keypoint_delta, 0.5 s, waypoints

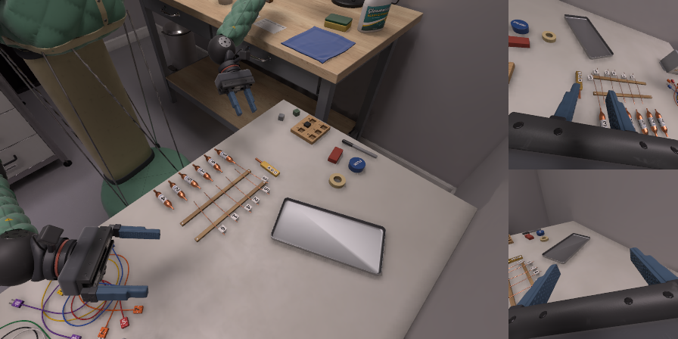R -201 489 190, 98 21 5, 11 -25 -96, 110. L -36 553 686, 36 51 -78, -84 -18 -51, 41. Camera 717, -2 78 63, 100 2 0

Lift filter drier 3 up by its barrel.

R498500499501500500501500500 L383565426557550554536528584
